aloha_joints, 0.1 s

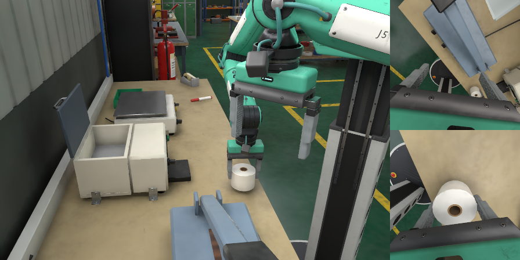R joints -26 39 -29 120 16 -77 2, 219 -260 49, 1 0 -100, 64 -77 0, 79. L joints 70 12 -70 90 70 -105 72, 578 -22 400, 0 0 -100, 0 -100 0, 110. Torso joints 890. Camera 1009 174 634, -70 -57 -43, -63 78 -1
[1.229, 0.212, -1.227, 1.568, 1.225, -1.824, 1.254, 1.00, -0.461, 0.675, -0.513, 2.103, 0.275, -1.347, 0.027, 0.72, 0.890]

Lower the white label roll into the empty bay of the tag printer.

[1.230, 0.212, -1.227, 1.570, 1.225, -1.825, 1.255, 1.00, -0.485, 0.701, -0.463, 2.212, 0.306, -1.431, 0.075, 0.63, 0.890]
